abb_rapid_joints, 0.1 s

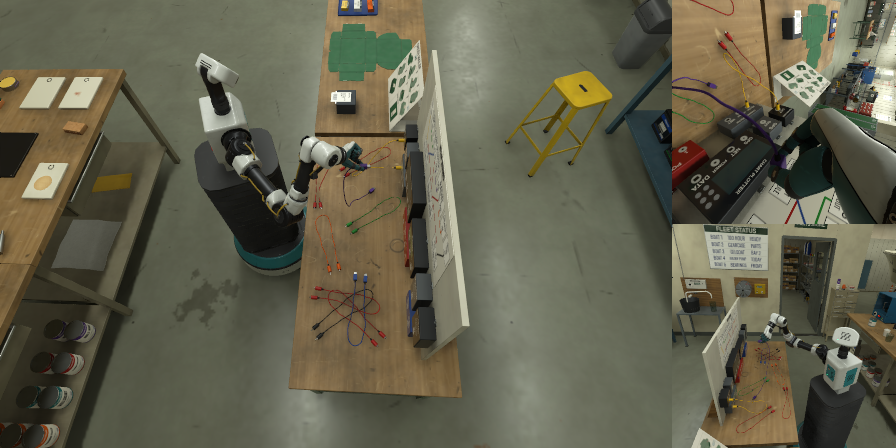R joints 59 68 109 92 -102 -70, 460 -442 461, 68 -30 -67, 17 95 -25, 4, tips 18 32 124, 16 57 125, 7 45 63, -10 43 55, -22 42 50. Torso joints 324. Base. Camera 172 -1221 1562, 10 46 -88, 95 -30 -5
MoveAbsJ [58.6,67.9,108.7,91.8,-101.6,-70.1], vmax, fine, tool0;
g_MoveTo 3.7;
Set_thumb [18.2,32.3,123.9];
Set_index [15.8,57.4,125.5];
Set_middle [6.7,44.7,62.8];
Set_ring [-9.9,43.2,55.5];
Set_little [-21.9,42.1,50.4];
Set_torso [324.5];
Set_base [0.0,0.0,0.0];

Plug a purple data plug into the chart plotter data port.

MoveAbsJ [51.6,72.3,101.4,95.8,-100.4,-74.8], vmax, fine, tool0;
g_MoveTo 0.0;
Set_thumb [22.0,66.7,107.5];
Set_index [22.9,23.7,106.8];
Set_middle [6.6,44.7,62.9];
Set_ring [-10.0,43.4,55.1];
Set_little [-21.2,41.3,51.2];
Set_base [0.1,-0.1,0.0];
